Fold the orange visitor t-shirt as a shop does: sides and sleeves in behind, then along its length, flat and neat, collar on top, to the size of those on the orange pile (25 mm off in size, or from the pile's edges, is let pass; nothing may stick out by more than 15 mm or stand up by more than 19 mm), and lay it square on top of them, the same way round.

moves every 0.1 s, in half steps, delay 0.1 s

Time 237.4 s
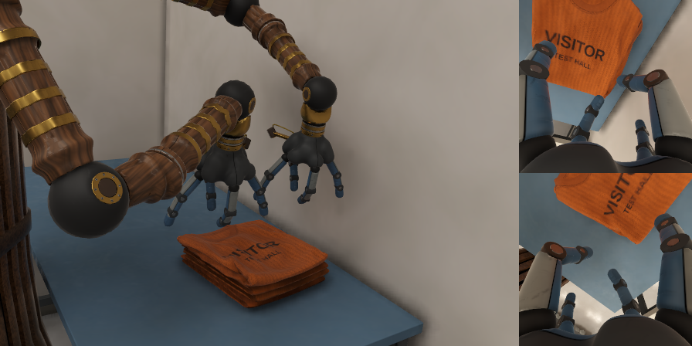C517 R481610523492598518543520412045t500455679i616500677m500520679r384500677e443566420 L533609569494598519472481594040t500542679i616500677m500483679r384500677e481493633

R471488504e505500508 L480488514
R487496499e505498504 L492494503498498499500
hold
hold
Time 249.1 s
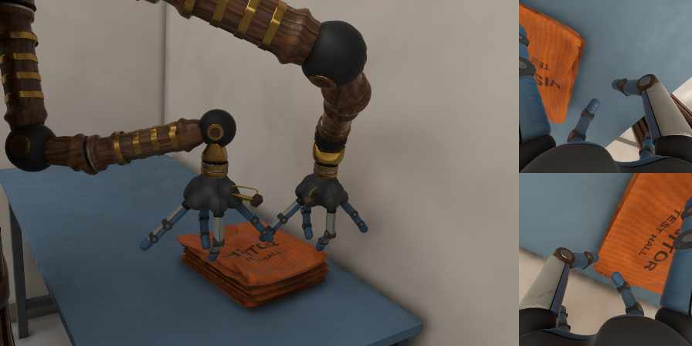C517 R546636554497600505464494593040t500470679i646500657m500530679r354500658e529513462 L481630517499600501534501406040t500530679i646500657m500470679r354500657e379578522

hold
hold
L496498500
hold
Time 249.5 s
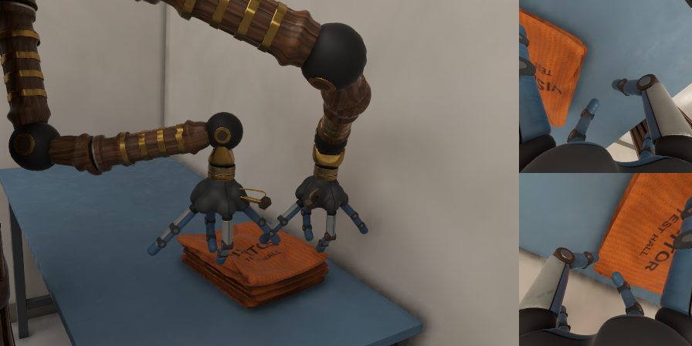C517 R546637554498600507464493593040t500470679i646500657m500530679r354500658e529513461 L484631516500600500536501407040t500530679i646500657m500470679r354500657e381577520

hold
R497498501 L497500501
R495498502 L497500503
R495498502
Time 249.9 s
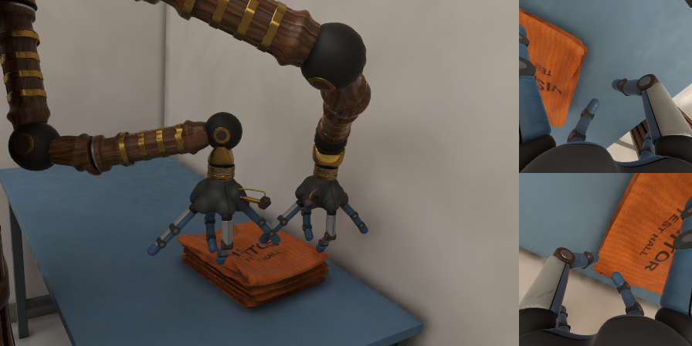C517 R546637554498600507464493593040t500470679i646500657m500530679r354500658e528513461 L484631516500600500536500407040t500530679i646500657m500470679r354500657e381577520

hold
hold
L521500508500498500500
R498500499 L544502513
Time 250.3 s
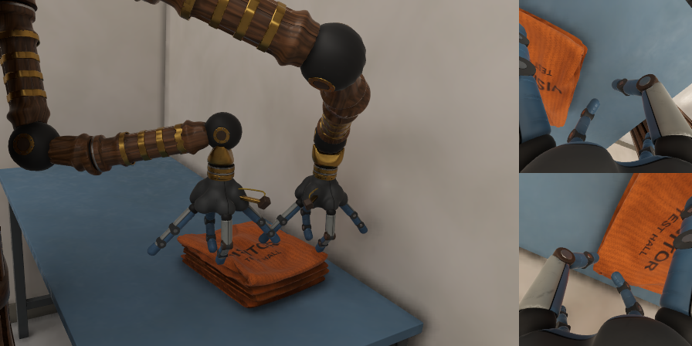C517 R545637554498600507464493593040t500470679i646500657m500530679r354500658e528513461 L485631516500600500536501407040t500530679i646500657m500470679r354500657e381577520

R500502500497500501500 L551504513502500501500
R500502500e501498515 L549506512e553466462
R497502501 L546506513503500499500e550462459
R496502500 L540506513e547464467
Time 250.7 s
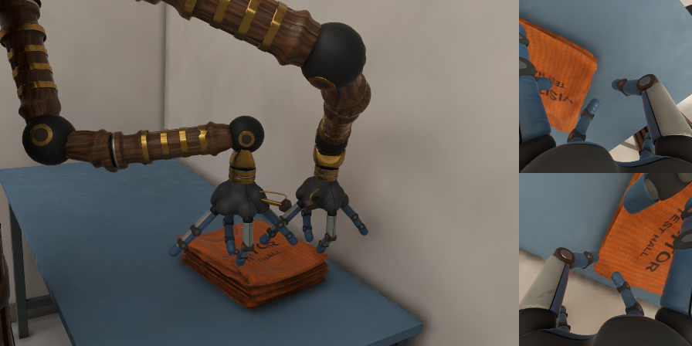C517 R546638554497600505464494593040t500470679i646500657m500530679r354500658e529513463 L497632519498600501536501407040t500530679i646500657m500470679r354500657e392571513

R496504500 L534506511e543470482
R498506499498498499500 L531508510503500499500
R498506499497498501500 L526512510e535476492
R497508501 L522512510e531476486
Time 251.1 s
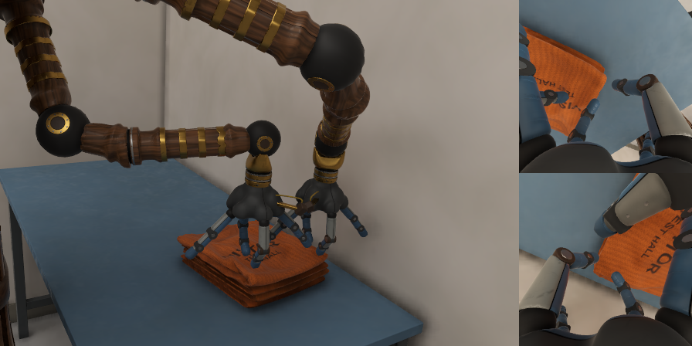C517 R546639554496600504463495593040t500470679i646500657m500530679r354500658e528514464 L506635522498600502537503407040t500530679i646500657m500470679r354500657e403563508

R497508501 L516512508503500499500e524482492
R496506499 L511512506
R496508499 L507514505
R497510501 L504516506
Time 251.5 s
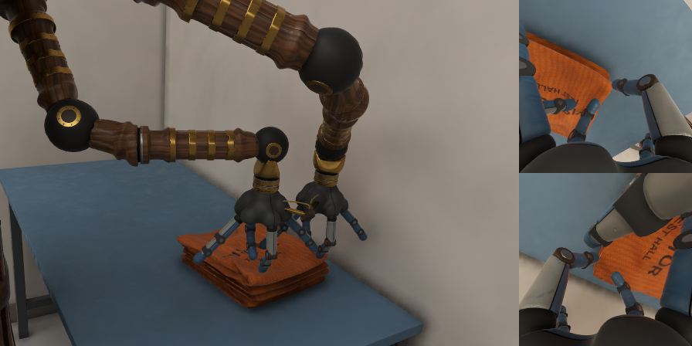C517 R546641554496600504463495593040t500470679i646500657m500530679r354500658e528515465 L509638523498600503537504407040t500530679i646500657m500470679r354500657e406561507

R497514501499500502500 L504520506501500498500
R498516499 L504522506503500499500
R498516499 L504524506
R498518499 L500526504
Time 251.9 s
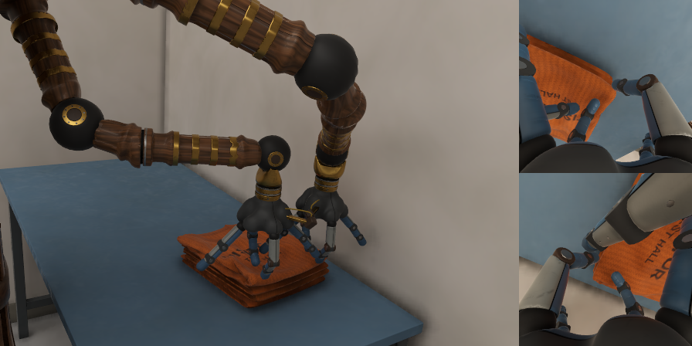C517 R546645554495600504463494593040t500470679i646500657m500530679r354500658e527518466 L510643525498600504537505407040t500530679i646500657m500470679r354500657e408560509

R497518501 L499528504
R497516501500500500500 L497526503
R496510500 L497516503
hold
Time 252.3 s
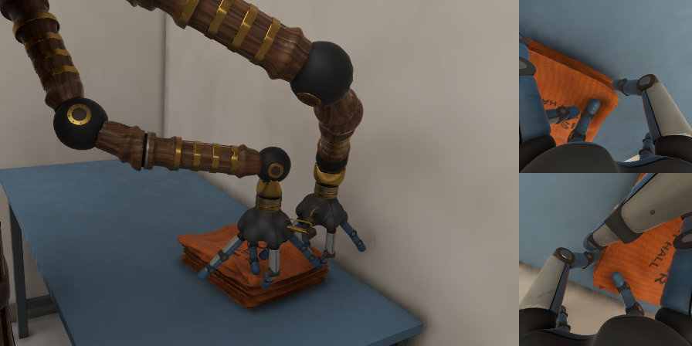C517 R546649554495600504463494593040t500470679i646500657m500530679r354500658e525521467 L511650525498600505537505407040t500530679i646500657m500470679r354500657e409560510

R498498499
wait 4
R497500501 L497500501
hold
R496500500 L496500500
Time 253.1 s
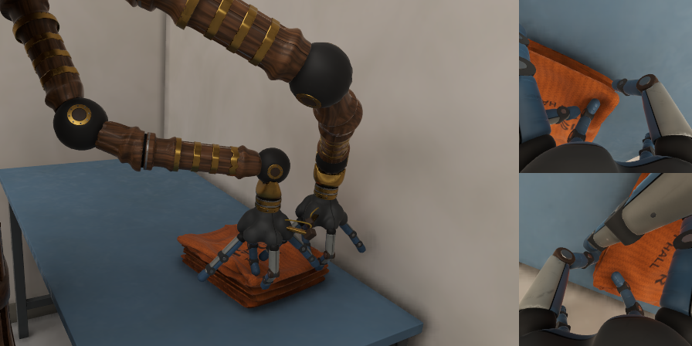C517 R546650554495600504463494593040t500470679i646500657m500530679r354500658e525522468 L511650525498600504537505407040t500530679i646500657m500470679r354500657e409560510

hold
R496500499 L498500499
R498500499 L498500499
hold
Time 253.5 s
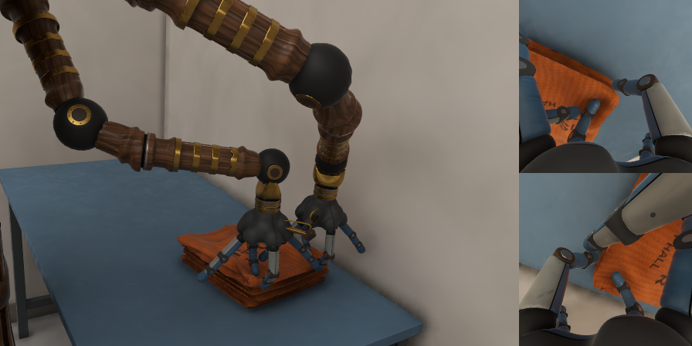C517 R546650554495600504463494593040t500470679i646500657m500530679r354500658e525522467 L511650525498600504537505407040t500530679i646500657m500471679r354500657e409560510

R497500501m499500501 L496500500
hold
R496500500 L497502501
hold
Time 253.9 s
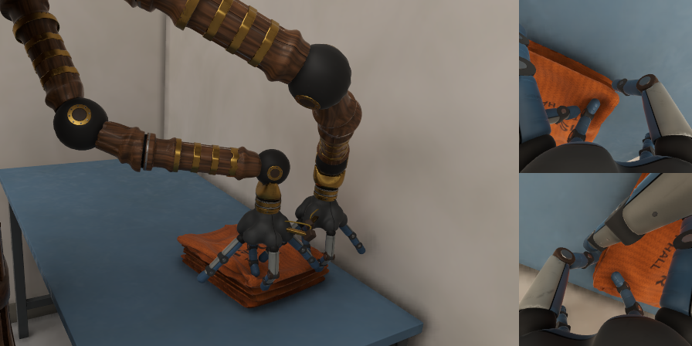C517 R546651554495600504463494593040t500470679i646500657m500530679r354500658e525522468 L511651525498600504537505407040t500530679i646500657m500471679r354500657e409560511

R497500501 Lm500499500
R497502501
Rm500501500
hold
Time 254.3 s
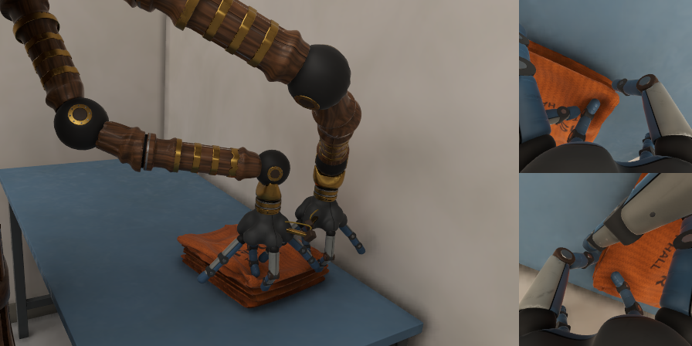C517 R546651554495600504463494593040t500470679i646500657m500529679r354500658e524522468 L511651525498600505537505407040t500530679i646500657m500470679r354500657e410560511

hold
L496500500
Lm500499501
R498502499 L497500501
L497500501
R496500500 L497502501
hold
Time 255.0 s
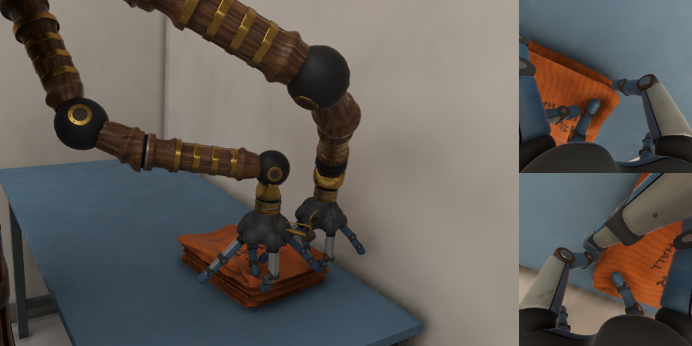C517 R546651554495600504463494593040t500470679i646500657m500529679r354500658e524523468 L511651525498600505537505407040t500530679i646500657m500471679r354500657e410560511

R498502499m500502501
L496500500500500500500
hold
L497502501
R496502500
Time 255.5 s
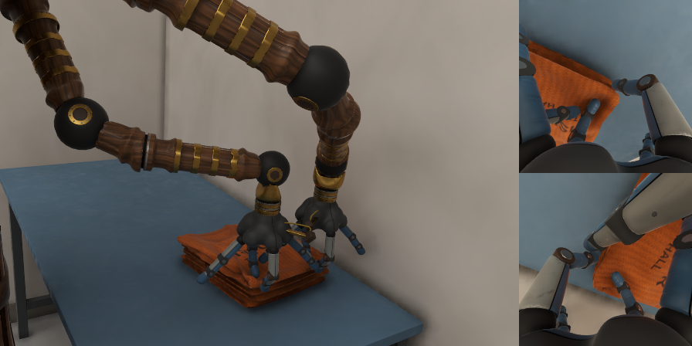C517 R546651554495600504463494593040t500470679i646500657m500529679r354500658e524523468 L511651525498600505537505407040t500530679i646500657m500471679r354500657e410560511

Lm500498501
hold
Rm500503501 Lm500497501
hold
Rt500506500m500497501 Lt500496500m500504500
hold
Rt500506500m500496501 Lt500495500
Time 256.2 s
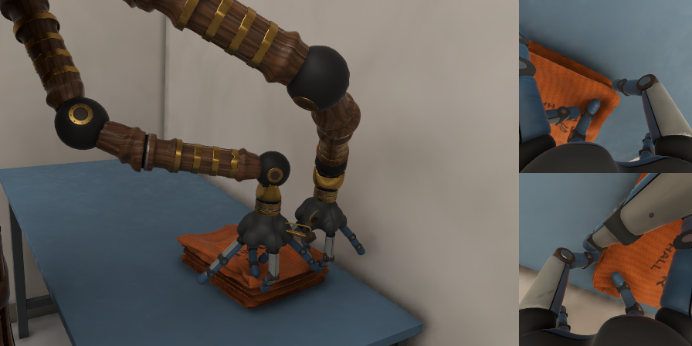C517 R546651554495600505463494593035t500473679i646500657m500528679r354500658e524523468 L511652526498600505537505407036t500528679i646500657m500472679r354500657e410560511

Rt500506499m500495500 Lt500496500m500505500
Rt500506500m500495500 Lt500496500
Rt500505500m500499500 Lt500495500m500505500
Rt500505500 Lt500495500m500505500
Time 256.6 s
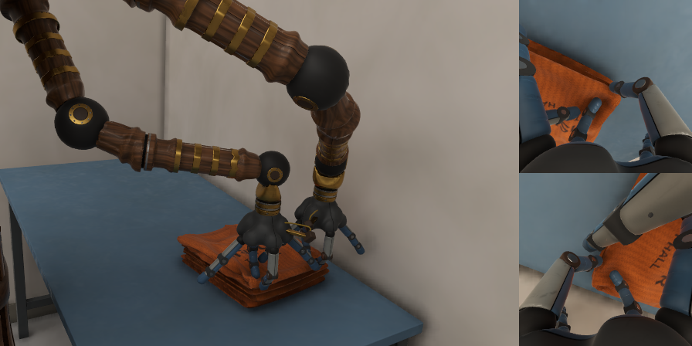C517 R546651554495600505463494593026t500480679i646500657m500525679r354500658e524523468 L511652526498600505537505407028t500523679i646500657m500475679r354500657e410560511

Rt500506500 L496500499t500495500m500501500
Rt500506500 Lt500495500
Rt500506500 Lt500495500
Rt500506500 L498500499t500495500
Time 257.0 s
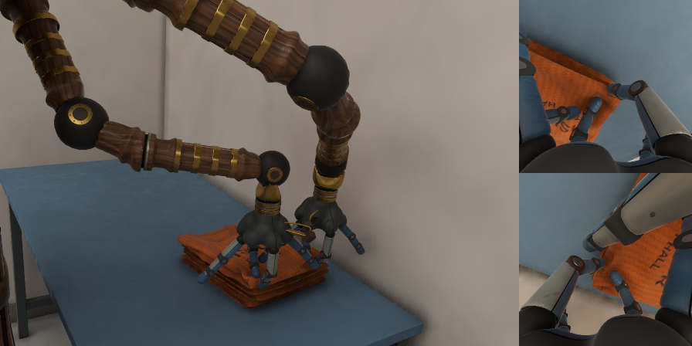C517 R546651554495600505463494593019t500487679i646500657m500526679r354500658e524523468 L511651526498600505537505407020t500516679i646500657m500476679r354500657e410560511

Rt500506499 Lt500495500
Rt500507500 Lt500495500
Rt500507501 Lt500495500
Rt500508498i499500501m500490496r501500501 Lt500494500
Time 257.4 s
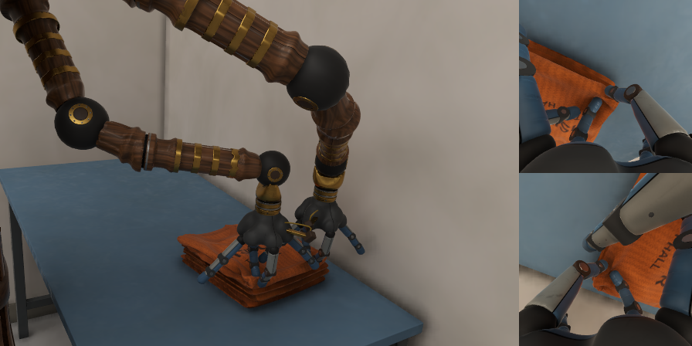C517 R546651554495600505463494593013t500494680i646500657m500526679r354500658e524523468 L511651526498600505537505407015t500511679i646500657m500476679r354500657e410560511

Rt500517487i495500505m500473486r505500505 L496502499t500494500
Rt500525478i493500506m500461474r508500506 Lt500494500m500502499
Rt500525478i492500507m500462473r508500506 Lt500489492i497500503m500518491r502500502
Ri491500507r508500506 Lt500479484i493500506m500533480r506500505
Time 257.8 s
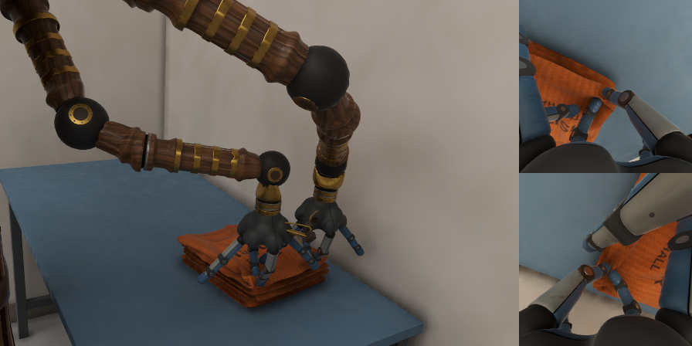C517 R546652554495600505463494593000t500499677i641500662m500519676r359500662e524523468 L511651525498600505537505407009t500504680i646500657m500476679r354500657e410560511

Ri493500505r508500505 Lt500473477i492500506m500541470r509500508
R498502499i494500504r508500505 Lt500474479i492500506m500539472r508500507
Ri496500503r508500505 Li492500506m500538472r508500506
Ri495500503r508500505 L497500501i492500505r508500506
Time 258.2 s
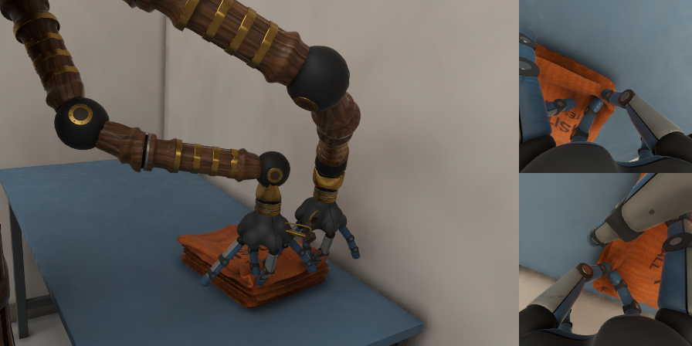C517 R546652554495600504463494593000t500499677i631500670m500518676r370500669e524523468 L511652525498600505537505407002t500502677i637500665m500481677r363500665e410560511

Rr508500505 L497502501i492500505
Ri498500501r509500504 Li492500505r502500501
R496504499i497500501r507500504 Li492500505
Ri497500502r505500503 Li491500505
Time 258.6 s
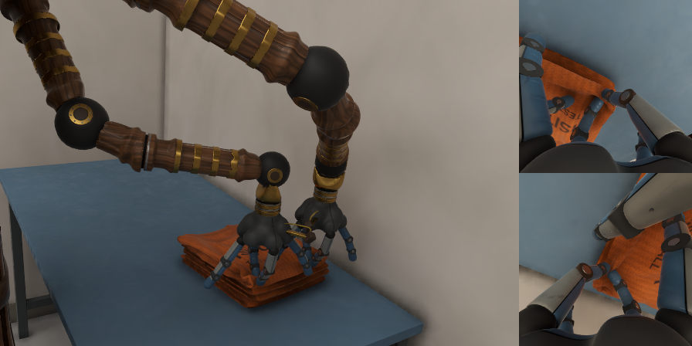C517 R546652554495600504463494593000t500499677i626500672m500518676r379500675e524523468 L511652525498600505537505407002t500503677i628500671m500481677r370500671e410560511

R498502499i496500502 Li492500504r503500502
Ri496500502 Li494500503r505500503
Ri498500501r501500500 Li496500502
Ri498500501 Lr502500501
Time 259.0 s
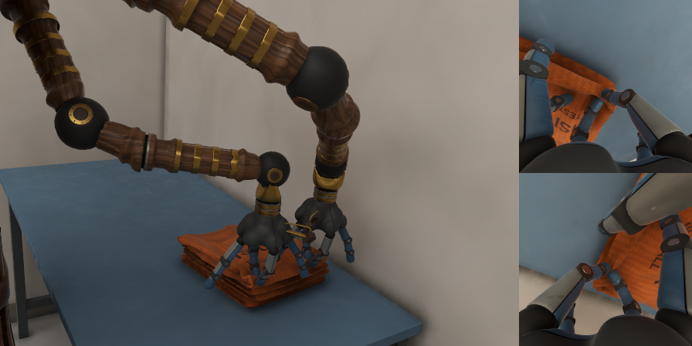C517 R546652554495600505463494593000t500499677i622500675m500518676r384500677e524523468 L511652525498600505537505407002t500503677i618500676m500481677r374500672e410560511

Ri498500501 Lr502500501
L496502500
Lr502500501
Ri498500500 L497500501
Lr502500501
Ri498500501
Ri498500501
Lr501500500
hold
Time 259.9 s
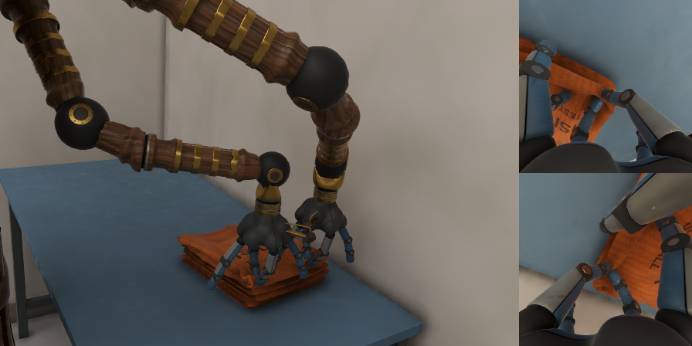C517 R546652554495600505463494593000t500499677i616500677m500518676r384500677e524523468 L511652525498600505537505407002t500503677i616500677m500481677r380500675e410560511

Lr502500501
Lr503500501
hold
L496498500r503500501
Lr502500501
L497500501
hold
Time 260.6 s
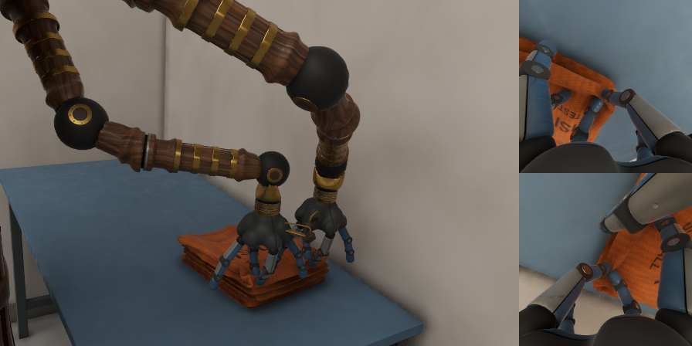C517 R546652554495600504463494593000t500499677i616500677m500518676r384500677e524523468 L511652525498600505537505407002t500503677i616500677m500481677r384500677e410560511

hold
hold
R496490500498502499500 L496488500
R494478500497504497500 L495476502498502499500
R495472502 L495472502
